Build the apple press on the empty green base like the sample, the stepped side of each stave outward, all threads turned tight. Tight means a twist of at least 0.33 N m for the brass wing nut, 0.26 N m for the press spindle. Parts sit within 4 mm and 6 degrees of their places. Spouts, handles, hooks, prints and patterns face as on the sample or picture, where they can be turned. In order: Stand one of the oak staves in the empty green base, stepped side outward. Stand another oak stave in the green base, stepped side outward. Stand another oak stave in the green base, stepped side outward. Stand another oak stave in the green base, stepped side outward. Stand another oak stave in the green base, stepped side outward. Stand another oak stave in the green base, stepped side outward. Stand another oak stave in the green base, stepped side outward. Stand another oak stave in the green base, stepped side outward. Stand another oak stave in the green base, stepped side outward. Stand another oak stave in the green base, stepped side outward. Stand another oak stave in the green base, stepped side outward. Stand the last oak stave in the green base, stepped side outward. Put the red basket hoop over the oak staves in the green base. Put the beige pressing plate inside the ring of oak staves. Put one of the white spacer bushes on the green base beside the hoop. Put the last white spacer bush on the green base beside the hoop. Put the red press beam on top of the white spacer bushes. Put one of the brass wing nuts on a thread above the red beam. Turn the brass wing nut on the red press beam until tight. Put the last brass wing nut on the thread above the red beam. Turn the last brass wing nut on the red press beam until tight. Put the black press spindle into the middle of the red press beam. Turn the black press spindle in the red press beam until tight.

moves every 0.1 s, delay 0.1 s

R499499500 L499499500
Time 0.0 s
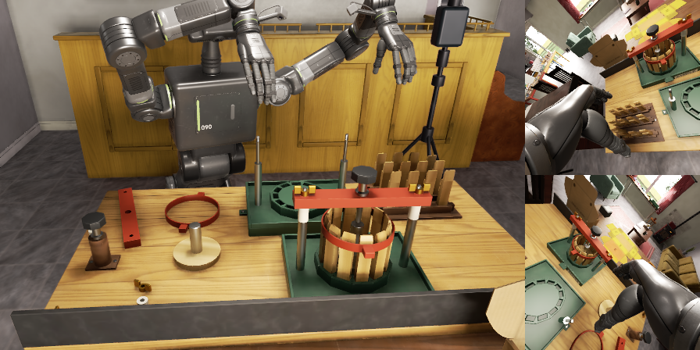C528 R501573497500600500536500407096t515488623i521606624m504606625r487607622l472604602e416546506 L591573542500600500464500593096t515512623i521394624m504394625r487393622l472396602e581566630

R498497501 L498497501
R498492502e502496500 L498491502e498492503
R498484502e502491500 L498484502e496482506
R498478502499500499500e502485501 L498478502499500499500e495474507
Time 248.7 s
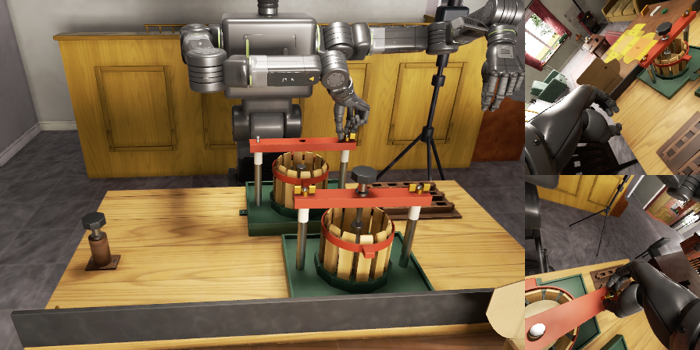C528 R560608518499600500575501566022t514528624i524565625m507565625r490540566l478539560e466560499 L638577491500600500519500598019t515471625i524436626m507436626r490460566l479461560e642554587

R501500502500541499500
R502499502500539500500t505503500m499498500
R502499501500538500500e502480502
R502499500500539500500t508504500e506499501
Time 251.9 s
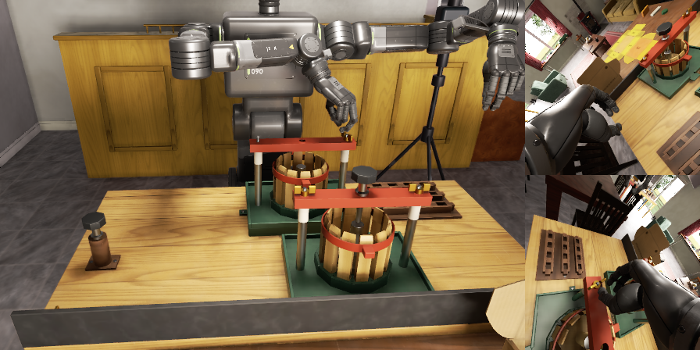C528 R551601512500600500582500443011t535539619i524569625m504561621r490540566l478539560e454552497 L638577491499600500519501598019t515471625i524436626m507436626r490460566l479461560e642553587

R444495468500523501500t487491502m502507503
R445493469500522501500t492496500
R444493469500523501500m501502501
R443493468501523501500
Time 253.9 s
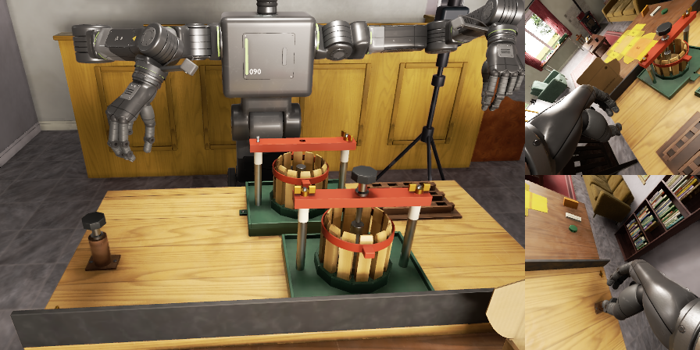C528 R434589443500600500436500423030t515524624i524569625m507570626r490540566l478539560e394548519 L638577491500600500519500598019t515471625i524436626m507436626r490460566l479461560e642554587

R444494468499523500500e512496491
R444494468499522501500e518494487
R447493470499521501500
R456495474499518501500
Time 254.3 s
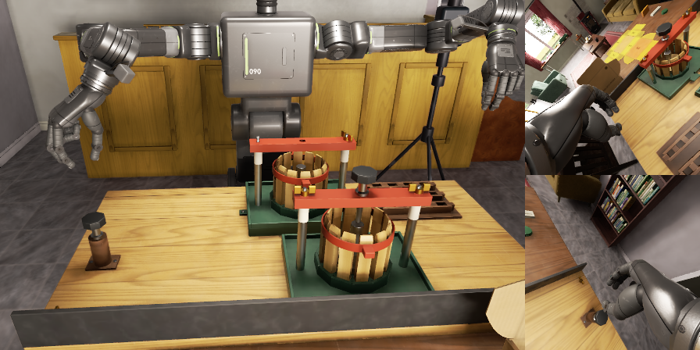C528 R410586429501600501415501448030t515524624i524569625m507570626r490540566l478539560e399547514 L638577490500600500519500598019t515471625i524436626m507436626r490460566l479461560e642554587

R467498480499514501500
R480505488500508501500
R491510495
R497508499499501501500
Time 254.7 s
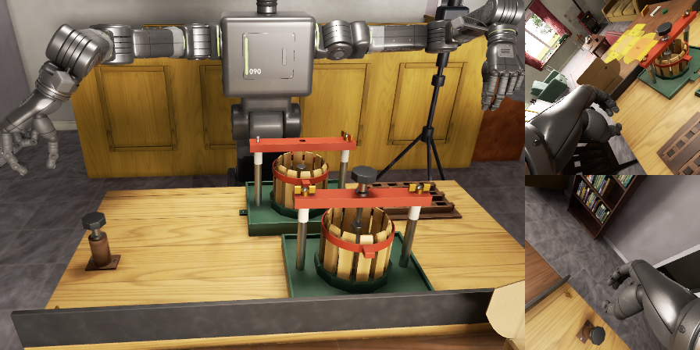C528 R396586420501600501406501467030t515524624i524569625m507570626r490540566l478539560e410547507 L638577490500600500519500598019t515471625i524436626m507436626r490460566l479461560e642554587

hold
hold
hold
hold
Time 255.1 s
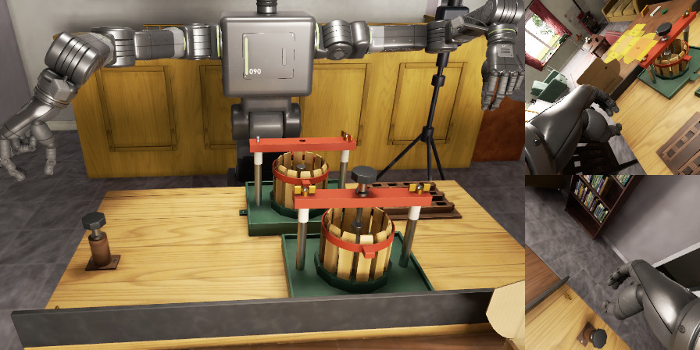C528 R395588420500600500405500468030t515524624i524569625m507570626r490540566l478539560e410548507 L638577491500600500519500598019t515471625i524436626m507436626r490460566l479461560e642554587

hold
hold
R500499502
hold
hold
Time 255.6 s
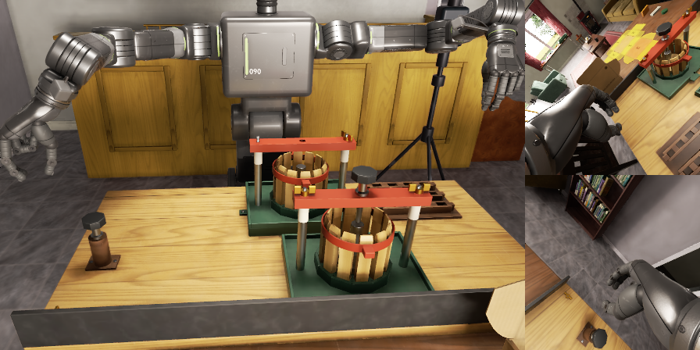C528 R395588420500600500405500467030t515524624i524569625m507570626r490540566l478539560e410548507 L638577490500600500519500598019t515471625i524436626m507436626r490460566l479461560e642554587

hold
R500501501 L499500501
R500505501e501509499 L499504501e500506499
R499510501e500519498 L499510501e500513499
R498516501e500526498 L499515501e500518498
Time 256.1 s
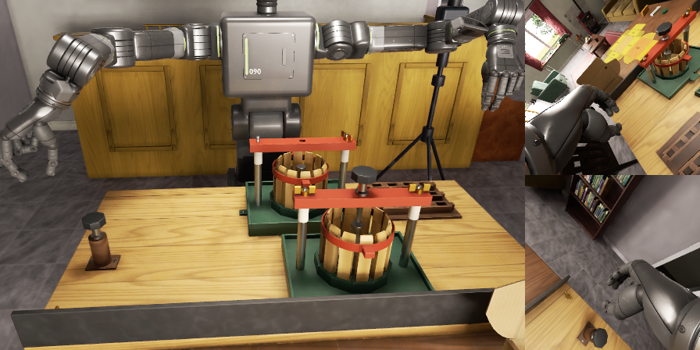C528 R396589420500600500405500467030t515524624i524569625m507570626r490540566l478539560e410549507 L638578490500600500519500598019t515471625i524436626m507436626r490460566l479461560e642554587

R499519501e499529498 L499518501e500521498
R499524501e499533498 L499523501e500525499
R499529501e498537498 L499528501e500528500
R499530501e498536498 L499528500e500527500
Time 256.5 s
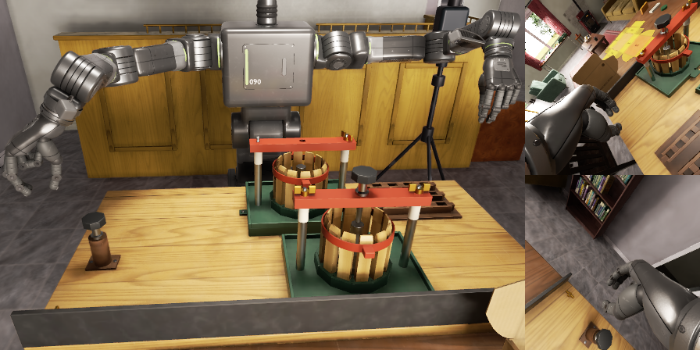C528 R396598420500600500405500467030t515524624i524569625m507570626r490540566l478539560e410561506 L638586490500600500519500598019t515471625i524436626m507436626r490460566l479461560e642563587

R499526500e498531498 L499524501e500525499
R499520501501500500500e498527498 L499519501e500523498
R499520501e498527497 L499519501501500500500e500523498
R499521501e496528498 L499521501e500523498
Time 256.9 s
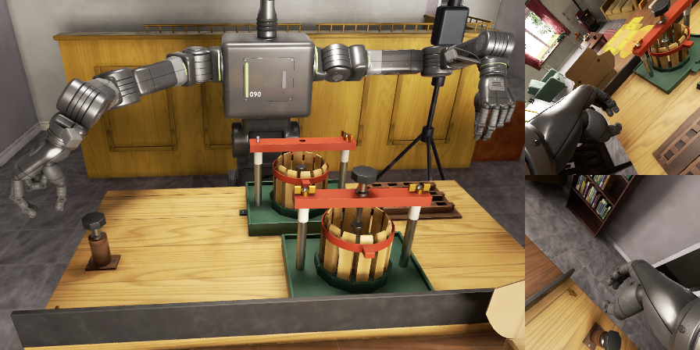C528 R396609420500600501405500467030t515524624i524569625m507570626r490540566l478539560e409575505 L638597490500600500519500598019t515471625i524436626m507436626r490460566l479461560e642574587

R499521501e496528498 L499521500e500523499
R499520501e496527498 L499519500e500522499
R499518500e496525498 L499516501e500521499
R500518500e496525497 L499517501e500521499
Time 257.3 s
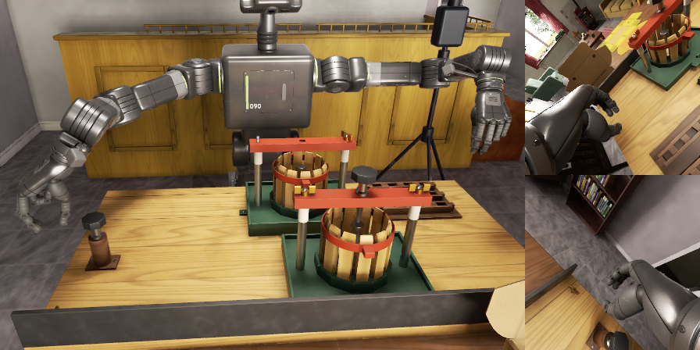C528 R395618420499600501405500467030t515524624i524569625m507570626r490540566l478539560e407586504 L638606490500600501519499598019t515471625i524436626m507436626r490460566l479461560e643583586

R499519501e496527497 L499520501e500521500
R499520501e495528497 L500520501e500520500
R499520501e495528497 L500519501e500518501
R500519501e496528496 L499519501e500519500
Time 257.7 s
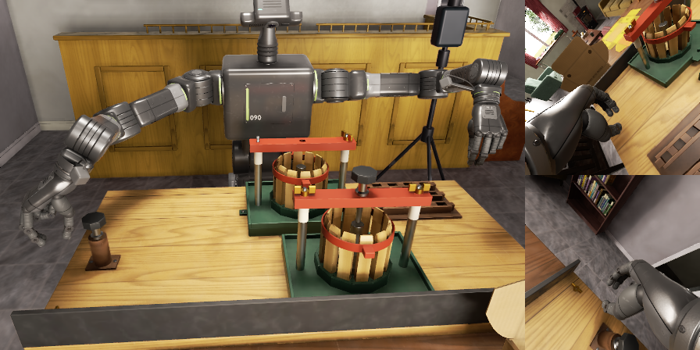C528 R395626419500600501405500467030t515524624i524569625m507570626r490540566l478539560e406598503 L638615490500600501519499598019t515471625i524436626m507436626r490460566l479461560e643592586

R500519501e496529496 L499518501e500520500
R499520501e496530496 L499518501e500521500
R498521501e496532496 L499520501e500522500
R499520501e496531495 L499519501e500521500
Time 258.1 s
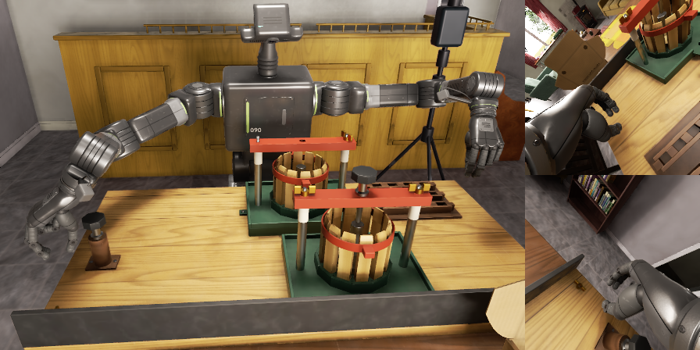C528 R396635419499600501405500467030t515524624i524569625m507570626r490540566l478539560e404610502 L638623490500600501519499598019t515471625i524436626m507436626r490460566l479461560e643600586

R499519501e496532495 L499519501e499521500
R500519502e497534494 L499519502e499522500
R499516502e498533493 L500516502e499521500
R499510501e499528493 L500510502499500500500e499516500
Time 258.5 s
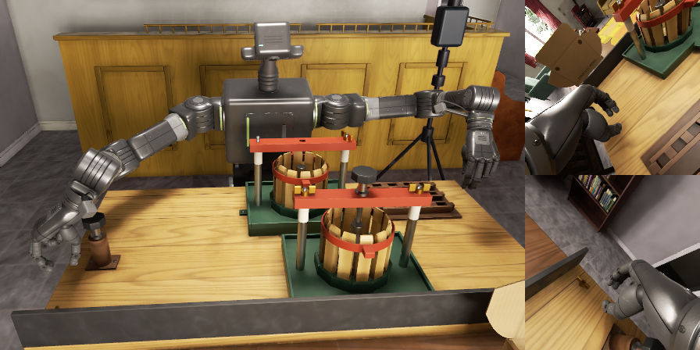C528 R395644420500600501405500467030t515524624i524569625m507570626r490540566l478539560e402623500 L638632490500600501519499598019t515471625i524436626m507436626r490460566l479461560e642609586

R499504502499500499500e501520495 L499505502
R500499502e503511497 L499500502
hold
L500500502500500500500
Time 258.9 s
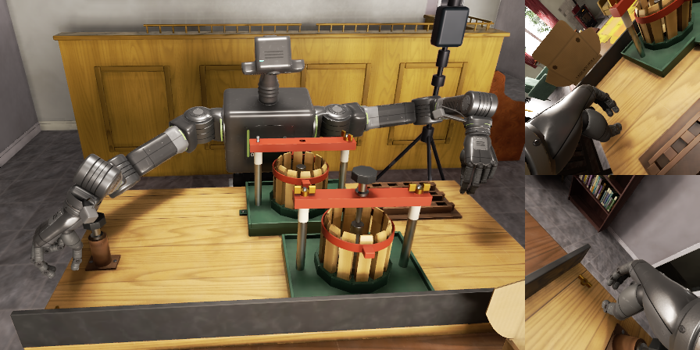C528 R395646420500600500405500467030t515524624i524569625m507570626r490540566l478539560e402632498 L638635490500600500519500598019t515471625i524436626m507436626r490460566l479461560e642614586

hold
R499501500
hold
R499499500
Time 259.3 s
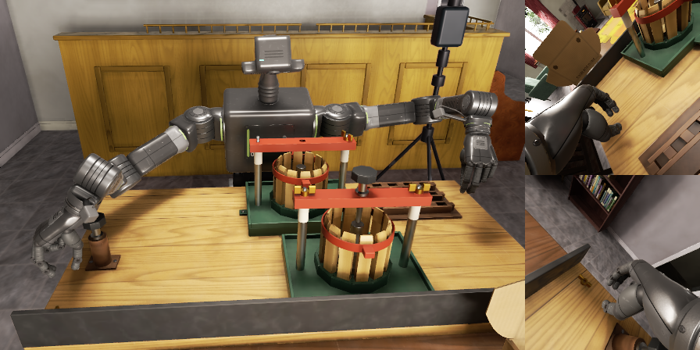C528 R396646420500600500405500467030t515524624i524569625m507570626r490540566l478539560e403632497 L638635490500600500519500598019t515471625i524436626m507436626r490460566l479461560e642614586

R498497498500501500500
R497502491500505500500
R495512482500509501500
R494521475500511501500
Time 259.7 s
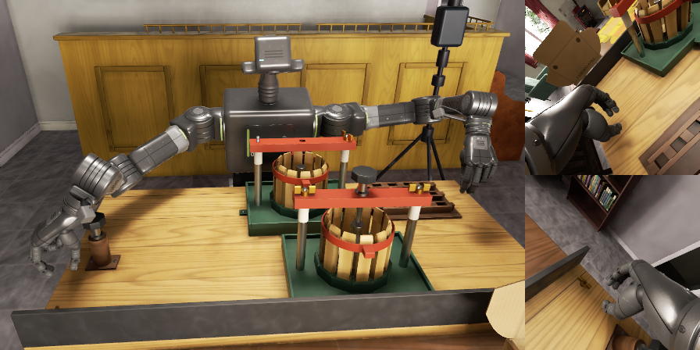C528 R395646418501600500405501470030t515524624i524569625m507570626r490540566l478539560e404631496 L638635491500600500519500598019t515471625i524436626m507436626r490460566l479461560e642614586

R493525472499513500500
R494525478499511500500 L499499501
R496523488499507501500
R497516496
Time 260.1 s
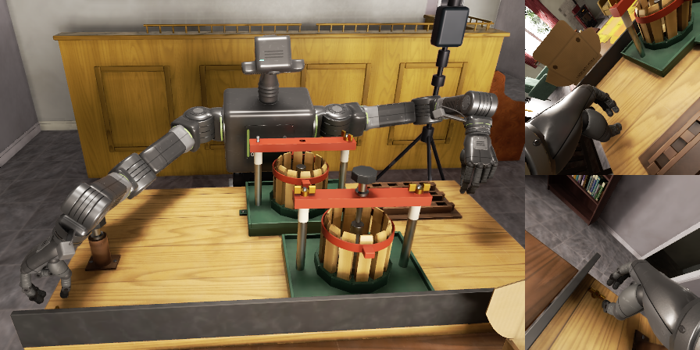C528 R393656408500600501401500486030t515524624i524569625m507570626r490540566l478539560e417627488 L638635490500600500519500598019t515471625i524436626m507436626r490460566l479461560e642614586

R498508500
hold
hold
hold
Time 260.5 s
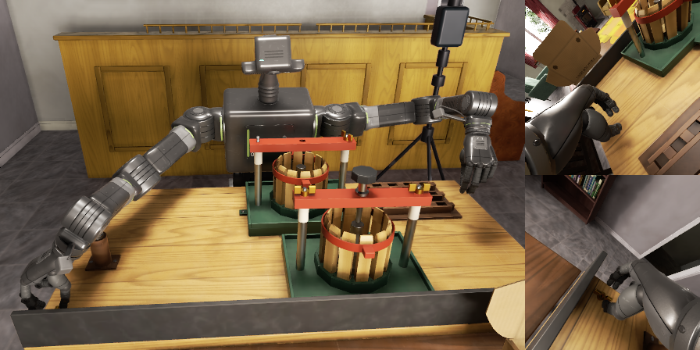C528 R392660406499600500401499488030t515524624i524569625m507570626r490540566l478539560e419628488 L638635491500600500519500598019t515471625i524436626m507436626r490460566l479461560e642614586

R500509500500501500500
R500517499
R500520500
R500516501t500502500i500497500m500496499
